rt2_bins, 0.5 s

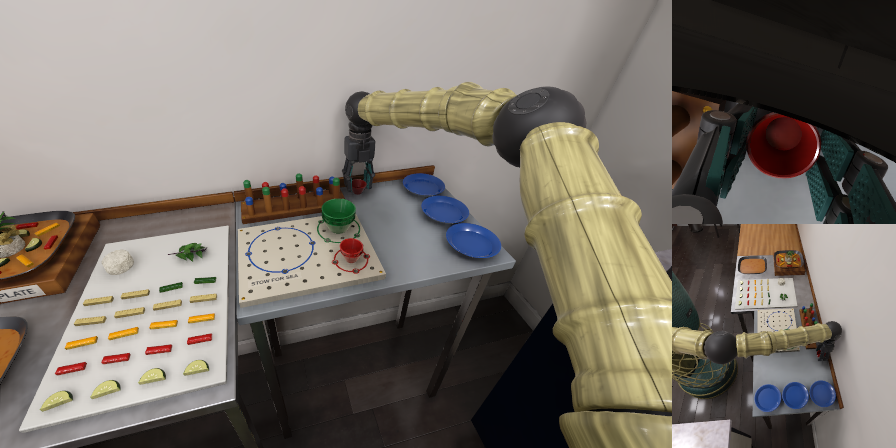R 987 -136 22, 0 -1 -100, 18 -98 0, 52. Base. Head -4 39. Camera 136 -7 546, 77 -5 -63, -7 -100 0

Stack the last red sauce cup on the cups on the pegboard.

0 124 128 147 128 128 128 148 128 128 128 128 128
